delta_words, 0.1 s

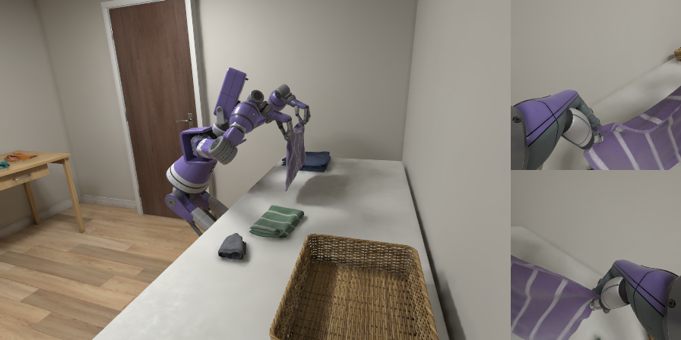R 133 286 1418, 20 98 5, 94 -17 -29, 0, tips 14 42 125, 22 52 126, 3 48 126, -13 47 121. L 262 279 1773, 11 97 -20, -90 18 39, 1, tips 15 -37 125, 21 -52 126, 6 -54 126, -13 -47 122. Base. Camera 1393, -1 30 95, 100 5 0

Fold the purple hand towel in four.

R left 1 up 1 tipaway 0t506545475i496471485m503487492r500500500 L left 1 away 2 tipaway 0 close 1t506459477i498525487m499514492r500500500 B500500500
